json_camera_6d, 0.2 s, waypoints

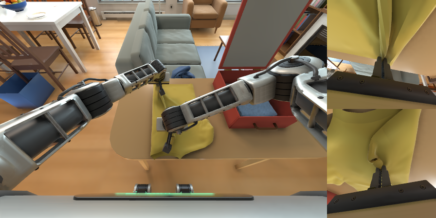R 31 85 535, 1 27 96, -100 0 1, 4. L -25 -147 709, 0 10 99, -100 0 0, 3. Base. Head 0 54. Camera 515, 0 -58 -81
{"right": {"position": [0.031, 0.085, 0.535], "rotation": [0.002, 0.962, -0.273, -1.000, 0.004, 0.006], "gripper": 0.004}, "left": {"position": [-0.025, -0.147, 0.709], "rotation": [-0.002, 0.995, -0.102, -1.000, -0.001, 0.005], "gripper": 0.003}, "base": [0.000, 0.000, 0.000], "head": [0.001, 0.950]}

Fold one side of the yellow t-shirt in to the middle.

{"right": {"position": [0.023, 0.083, 0.531], "rotation": [-0.001, 0.962, -0.273, -1.000, -0.001, -0.001], "gripper": 0.002}, "left": {"position": [-0.027, -0.148, 0.708], "rotation": [-0.006, 0.995, -0.102, -1.000, -0.006, -0.003], "gripper": 0.001}, "base": [0.000, 0.000, 0.000], "head": [0.001, 0.949]}
